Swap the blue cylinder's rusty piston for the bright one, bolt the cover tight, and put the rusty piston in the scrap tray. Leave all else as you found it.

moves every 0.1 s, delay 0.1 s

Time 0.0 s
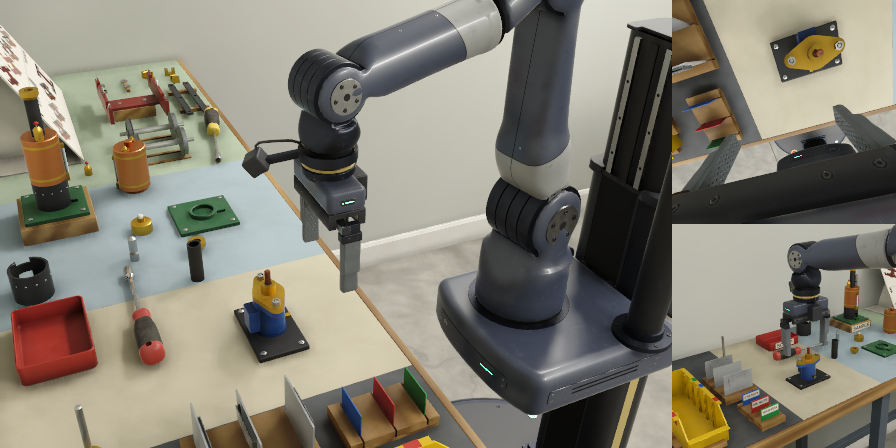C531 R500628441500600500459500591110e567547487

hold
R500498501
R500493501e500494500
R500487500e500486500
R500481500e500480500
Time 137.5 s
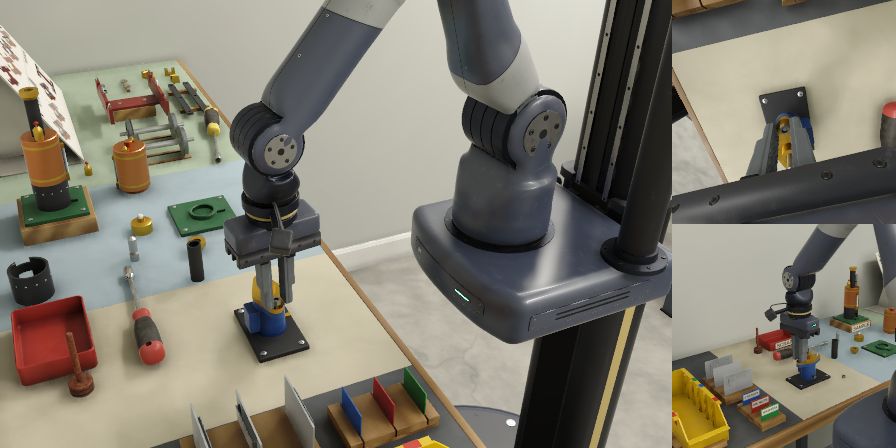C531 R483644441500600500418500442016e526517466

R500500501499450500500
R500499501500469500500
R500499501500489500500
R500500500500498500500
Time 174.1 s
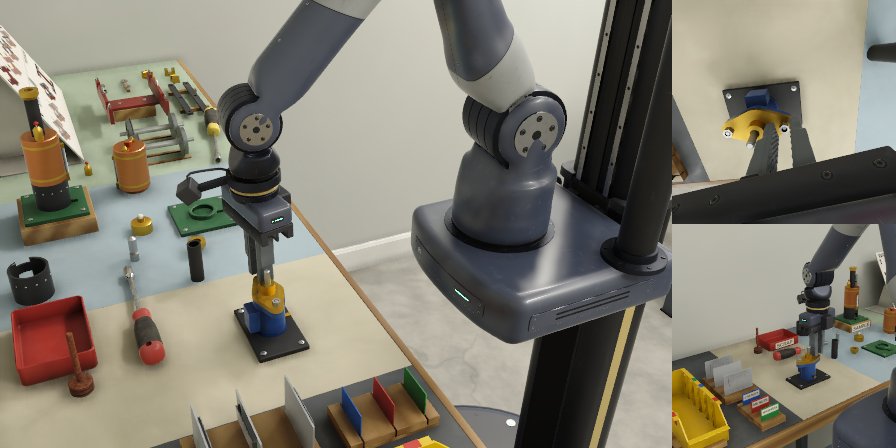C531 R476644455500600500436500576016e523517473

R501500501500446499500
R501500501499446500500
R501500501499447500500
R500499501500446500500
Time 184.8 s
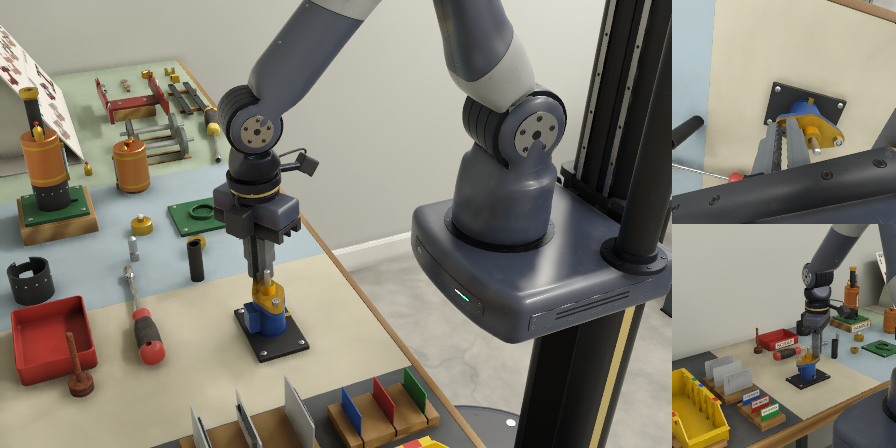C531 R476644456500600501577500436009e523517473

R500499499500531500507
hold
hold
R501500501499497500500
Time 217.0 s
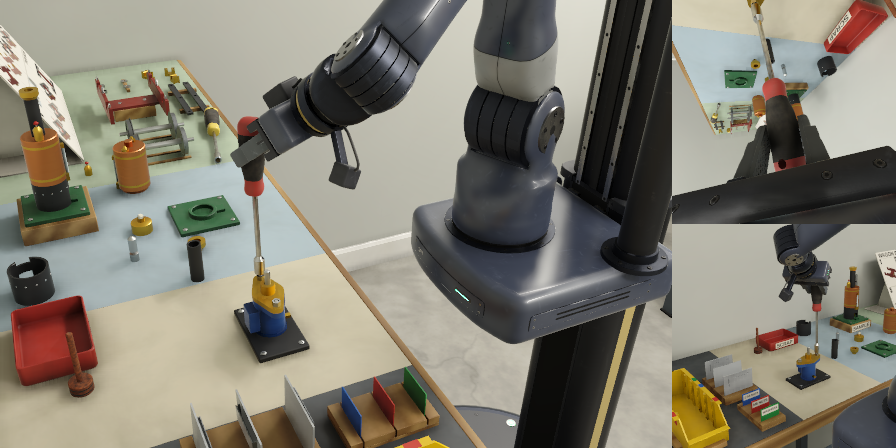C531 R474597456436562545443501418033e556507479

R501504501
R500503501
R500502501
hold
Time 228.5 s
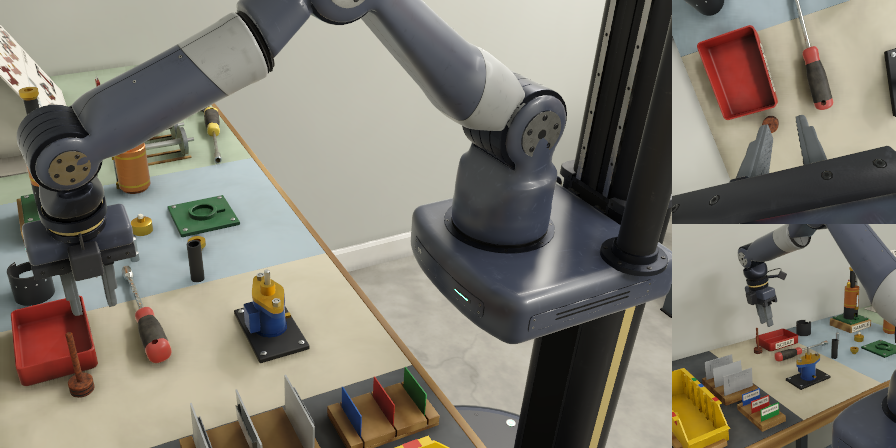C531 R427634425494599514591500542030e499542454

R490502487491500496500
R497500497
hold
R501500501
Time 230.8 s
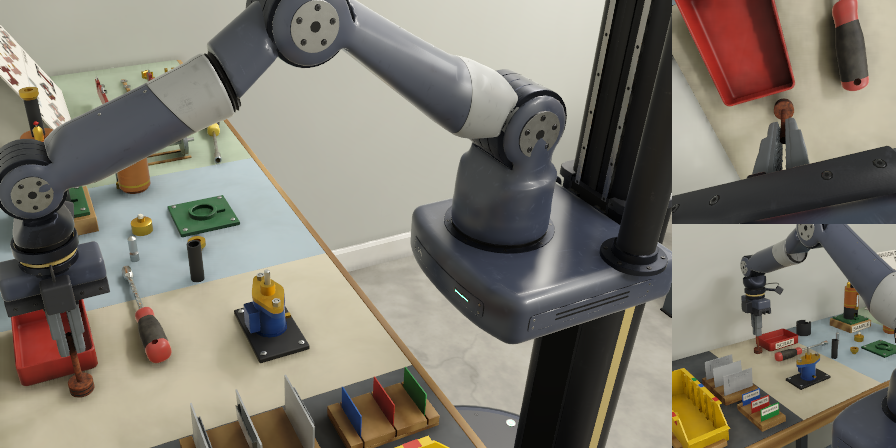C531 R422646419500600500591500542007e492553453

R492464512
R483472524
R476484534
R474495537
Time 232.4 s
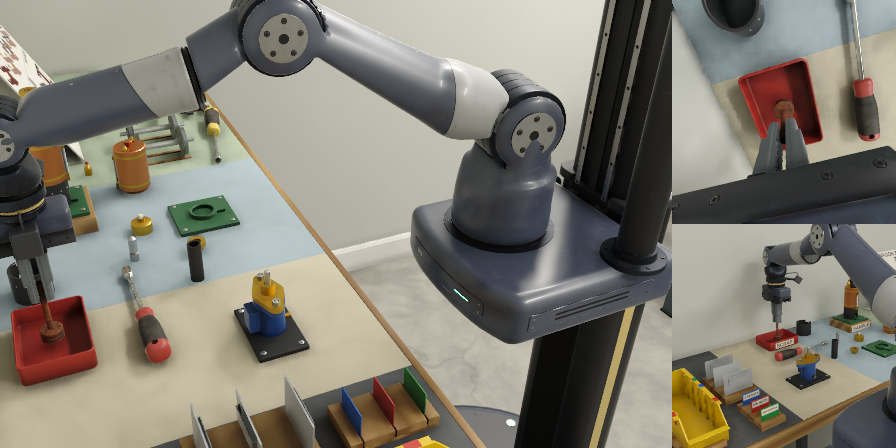C531 R407642439500600500591500542007e484559464

R501503501
hold
hold
R500499500500500500523
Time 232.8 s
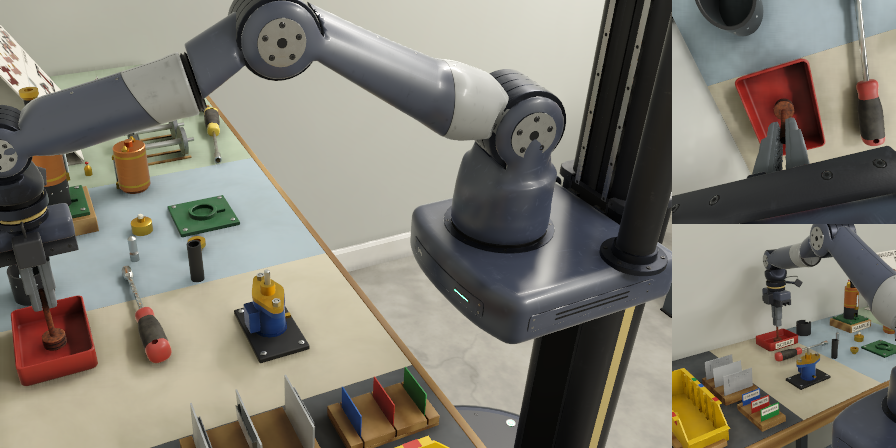C531 R407645439500600500591500542007e484560464

hold
hold
hold
hold
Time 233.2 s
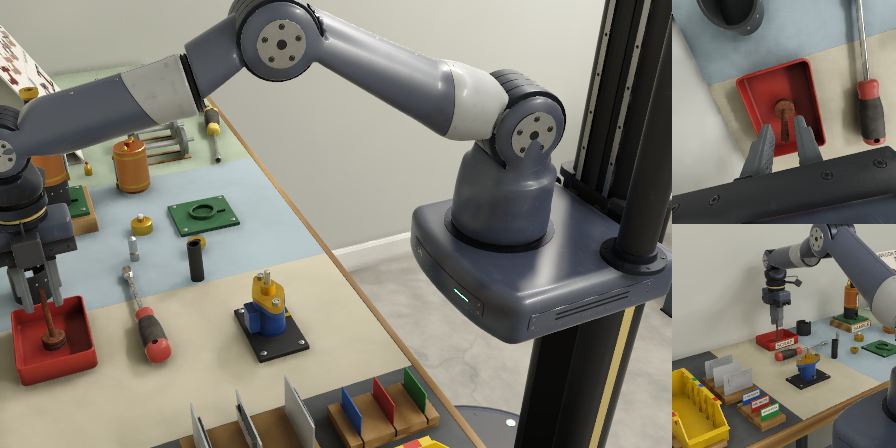C531 R407644439500600500591500542029e484561464

hold
R501497501500500500515
R501485501
R503471501500500501536
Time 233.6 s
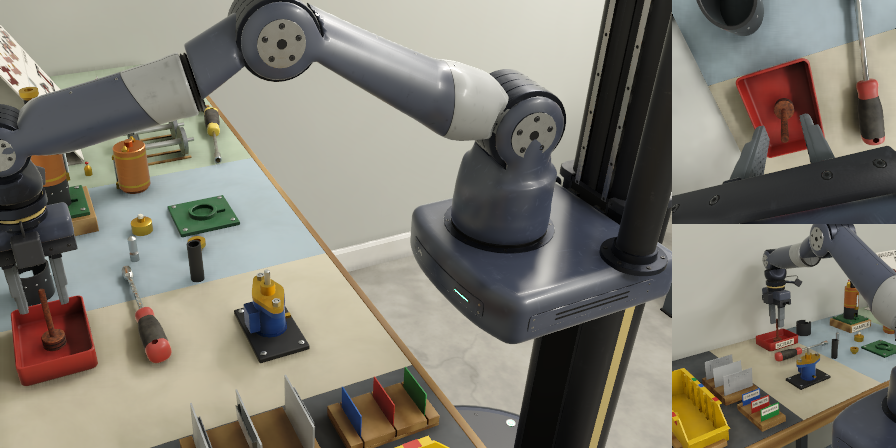C531 R407644439500600500591500542043e484561464

R510461503
R519460506500500500540
R527462508500500499540
R532465510500500499538
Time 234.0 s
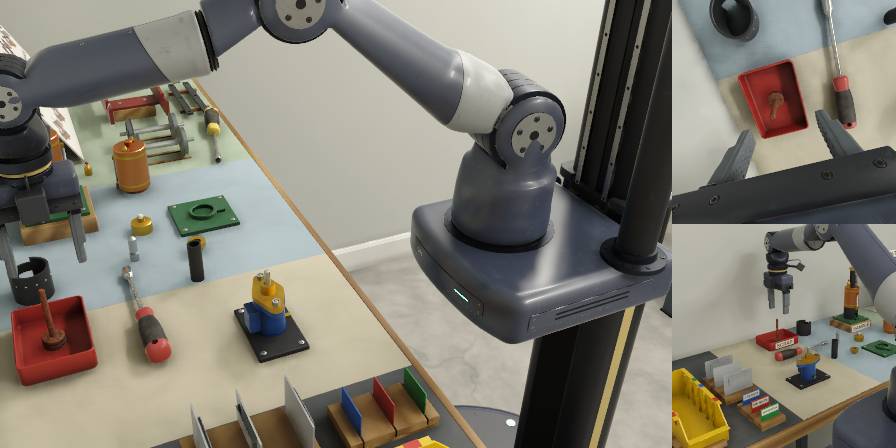C531 R412628441499600500591500542076e489550465

R534472510
R532481510
R521490506
R507496502
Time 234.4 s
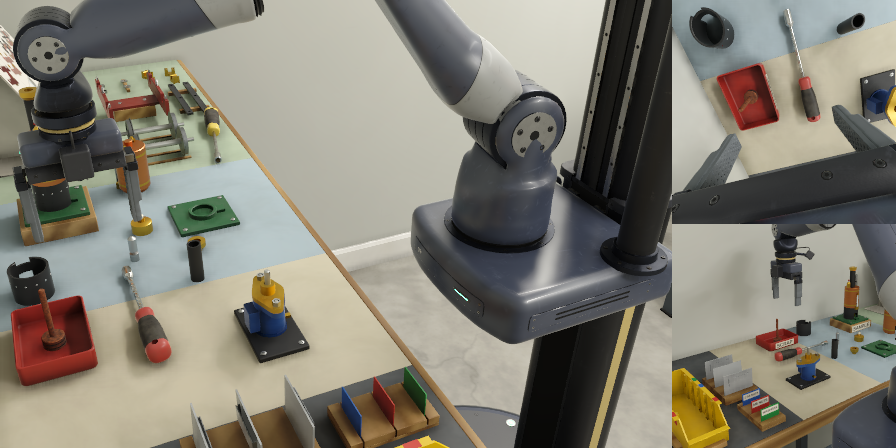C531 R425617445500600500591500543110e501534469

hold
hold
hold
hold
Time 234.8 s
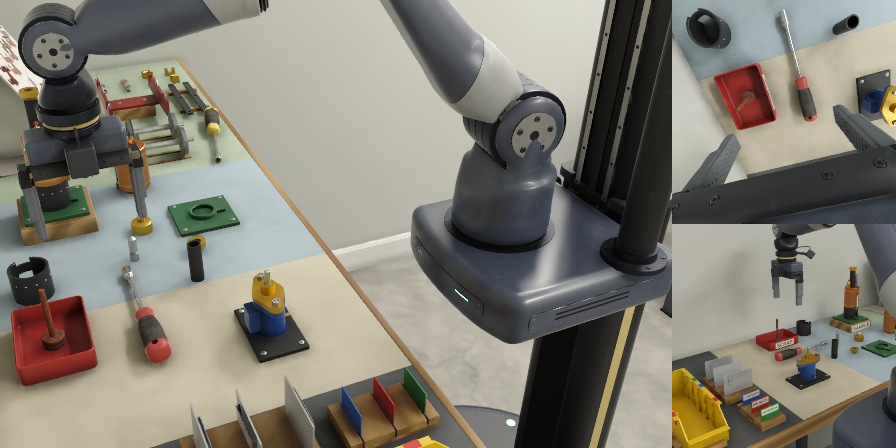C531 R426617445500600500591500542110e503532469

hold
hold
hold
hold
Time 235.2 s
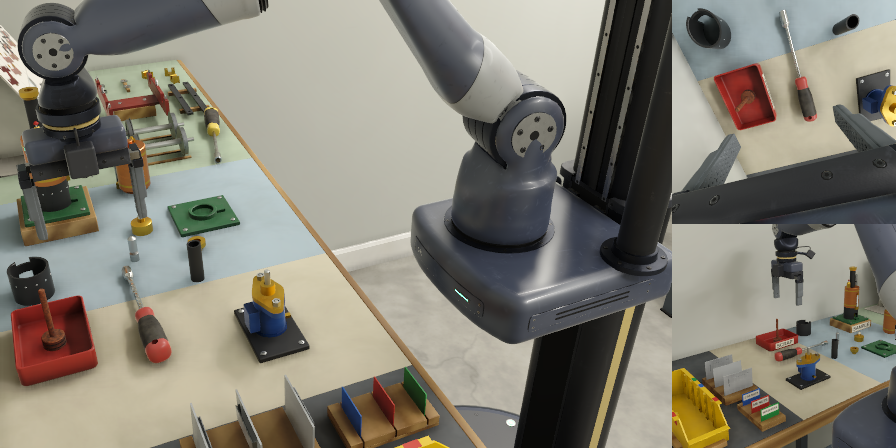C531 R426617445500600500591500542110e503532469

hold
hold
hold
hold
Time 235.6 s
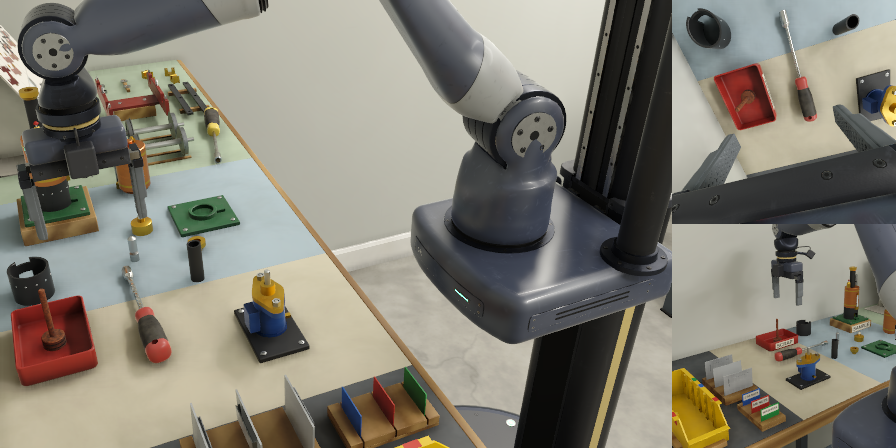C531 R426617445500600500591500542110e503532469

done
